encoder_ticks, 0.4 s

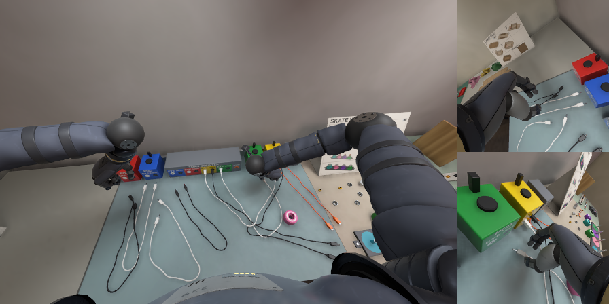R joints 83 31 -126 103 -127 86 -21, 482 -234 45, 5 2 -100, 33 -95 0, 25, tips 15 27 125, 24 67 125, 6 67 125, -10 40 66, -21 39 59. L joints 99 51 -108 122 -100 114 -10, 420 300 244, 5 1 -100, 17 -99 0, 24, tips 15 -27 124, 23 -66 125, 6 -67 125, -10 -40 66, -21 -39 60. Torso joints 773. Base. Head -7 50. Camera 127 -9 681, 64 -8 -77, -12 -99 0
2998,2399,612,3215,606,3023,1804,25,15,27,125,24,67,125,6,67,125,-10,40,66,-21,39,59,3176,2632,822,3435,909,3344,1931,24,15,-27,124,23,-66,125,6,-67,125,-10,-40,66,-21,-39,60,773,0,0,2048,1969,2616

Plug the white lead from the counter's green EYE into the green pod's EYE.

2956,2375,607,3158,591,2998,1810,25,15,27,125,24,67,125,7,67,125,-10,40,66,-21,39,59,3176,2632,822,3435,908,3343,1930,25,15,-27,124,24,-67,125,6,-67,125,-10,-40,66,-21,-38,60,773,0,0,2048,1969,2616
